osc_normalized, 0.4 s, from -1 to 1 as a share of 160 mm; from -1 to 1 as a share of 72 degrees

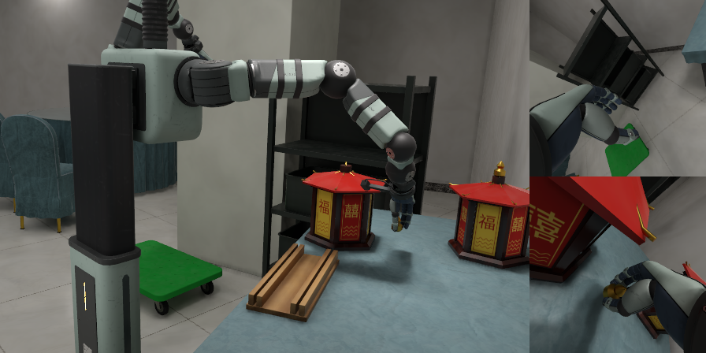R 473 -512 86, 1 0 -100, 96 27 1, 21, tips 13 22 104, 18 56 105, 3 56 105, -10 51 102. L 452 266 430, 0 -1 -100, -100 0 0, 51, tips 13 -7 104, 18 -71 105, 3 -71 105, -11 -71 102. Base. Camera -672 -1080 487, 71 66 -22, 69 -73 4

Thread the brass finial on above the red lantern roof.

[-0.022, 0.152, 0.634, -0.003, 0.000, 0.341, 0.85, 0.000, 0.000, 0.000, 0.000, 0.000, 0.000, 0.000, 0.000, 0.000, 0.000, 0.000, 0.000, 0.000, 0.002, 0.000, 0.000, 0.000, 0.000, -0.29, 0.000, 0.000, 0.000, 0.000, 0.000, 0.000, 0.000, 0.000, 0.000, 0.000, 0.000, 0.000, 0.000, 0.000, 0.000]
